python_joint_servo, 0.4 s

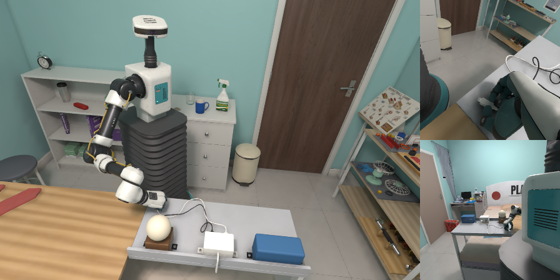R joints 9 40 98 80 -90 -42, 388 -305 3, -25 17 -95, 53 85 1, 2, tips 20 33 107, 19 56 109, 7 44 69, -10 40 62, -21 40 56. Torso joints 338. Base. Camera 1013 -719 842, -53 65 -54, 75 66 6
arm.servo_j([0.153, 0.696, 1.719, 1.388, -1.566, -0.735])
arm.gripper.move(0.002)
arm.move_thumb(0.020, 0.033, 0.107)
arm.move_index(0.019, 0.056, 0.109)
arm.move_middle(0.007, 0.044, 0.069)
arm.move_ring(-0.010, 0.040, 0.062)
arm.move_little(-0.021, 0.040, 0.056)
torso.move(0.338)
base.move(0.000, 0.000, 0.000)

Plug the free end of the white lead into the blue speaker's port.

arm.servo_j([-0.063, 0.907, 1.927, 1.407, -1.144, -0.296])
arm.gripper.move(0.000)
arm.move_thumb(0.018, 0.038, 0.103)
arm.move_index(0.020, 0.049, 0.104)
arm.move_middle(0.007, 0.044, 0.065)
arm.move_ring(-0.010, 0.041, 0.057)
arm.move_little(-0.021, 0.041, 0.052)
